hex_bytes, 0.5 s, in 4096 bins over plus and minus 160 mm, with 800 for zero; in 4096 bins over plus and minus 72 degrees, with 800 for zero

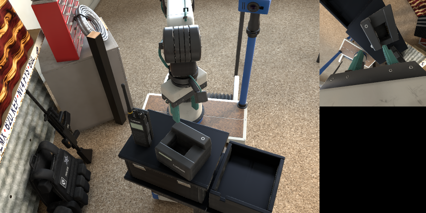R 6 612 538, 0 100 1, -79 0 -61, 56. Camera 1952, -8 73 67, 99 11 0

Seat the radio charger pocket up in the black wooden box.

8CF829A698078016AE7C8
